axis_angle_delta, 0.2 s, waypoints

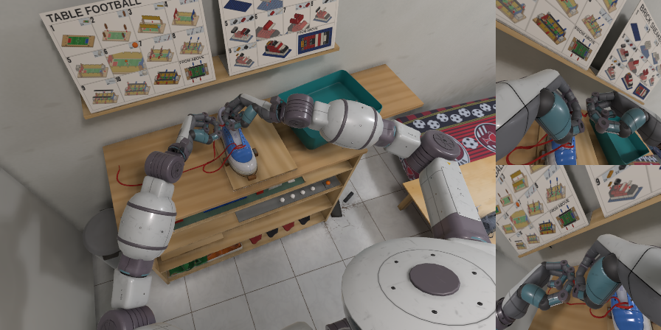R 836 92 1036, 0 88 -47, 100 -2 -5, 0, tips 24 49 134, 28 64 136, 9 56 79. L 838 113 1023, 9 -92 -39, -100 -7 -5, 0, tips 24 -49 133, 28 -64 136, 9 -56 78. Base. Camera 176 271 1826, 51 -20 -84, -37 -93 0

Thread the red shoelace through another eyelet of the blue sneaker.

right position: 0.3 -0.4 -0.6; rotation: -0.93 0.01 0.36 12.4; thumb: 0.1 0.9 -0.5; index: 0.2 -0.9 -0.5; middle: 0.0 0.0 0.0
left position: 0.1 -0.2 -0.4; rotation: 1.00 0.00 0.09 11.1; gripper: 0.0; thumb: 0.1 -1.0 -0.5; index: 0.2 1.0 -0.6; middle: 0.0 0.0 0.0
base: 0.0 0.0 0.0
